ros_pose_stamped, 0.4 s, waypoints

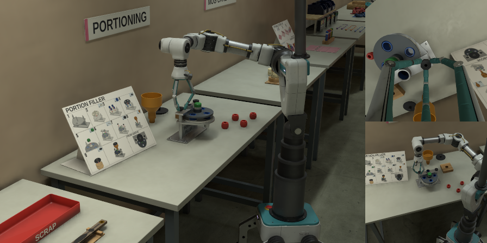R 570 46 165, 0 0 -100, 100 0 0, 25, tips 0 -19 198, 16 9 199, -17 9 199. Base. Camera 655 2280 900, -4 -94 -34, -100 4 0
pose: {position: {x: 0.5702, y: 0.0464, z: 0.1653}, orientation: {x: -0.708, y: -0.706, z: 0.000, w: 0.000}}
gripper: {position: 0.0248}
thumb: {thumb_x: 0.0000, thumb_y: -0.0192, thumb_z: 0.1983}
index: {index_x: 0.0157, index_y: 0.0087, index_z: 0.1989}
middle: {middle_x: -0.0168, middle_y: 0.0094, middle_z: 0.1990}
base: {forward: 0.0000, left: 0.0000, turn_left: 0.000}

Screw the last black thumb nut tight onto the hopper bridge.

pose: {position: {x: 0.5704, y: 0.0464, z: 0.1602}, orientation: {x: -0.708, y: -0.706, z: 0.000, w: 0.000}}
gripper: {position: 0.0103}
thumb: {thumb_x: 0.0000, thumb_y: -0.0068, thumb_z: 0.1950}
index: {index_x: -0.0032, index_y: 0.0005, index_z: 0.1919}
middle: {middle_x: 0.0022, middle_y: -0.0018, middle_z: 0.1910}
